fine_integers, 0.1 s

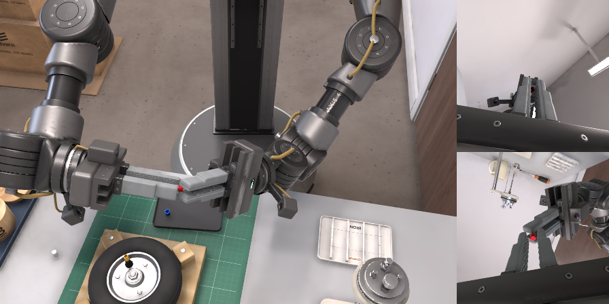R 715 -129 1029, 9 98 -19, -87 -2 -50, 15. L 716 -101 1025, 55 -68 49, -49 21 85, 8. Camera 1071 -41 1554, -62 -1 -78, -1 100 -1
71484,-12879,102947,-15301,9734,6819,1508,71608,-10113,102487,10759,2328,8450,819

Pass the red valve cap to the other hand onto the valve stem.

71492,-12888,102943,-15303,9733,6820,21,71610,-10116,102481,10757,2325,8453,549
